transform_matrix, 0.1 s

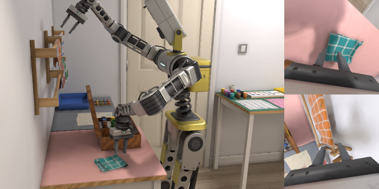R 594 -243 627, 61 6 -79, 79 -1 61, 42. L 357 149 61, 7 0 -100, 95 31 7, 36. Base. Camera 572 1535 716, -22 -94 -25, -98 22 2
right matrix: -0.029 0.791 0.611 0.594 0.998 -0.009 0.060 -0.243 0.053 0.612 -0.789 0.627; gripper: 0.042
left matrix: -0.308 0.948 0.075 0.357 0.951 0.309 0.004 0.149 -0.019 0.072 -0.997 0.061; gripper: 0.036
base: 0.000 0.000 0.000

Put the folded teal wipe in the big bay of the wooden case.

right matrix: -0.029 0.791 0.612 0.594 0.998 -0.009 0.060 -0.243 0.053 0.612 -0.789 0.627
left matrix: -0.308 0.948 0.074 0.357 0.951 0.309 0.004 0.149 -0.019 0.071 -0.997 0.056
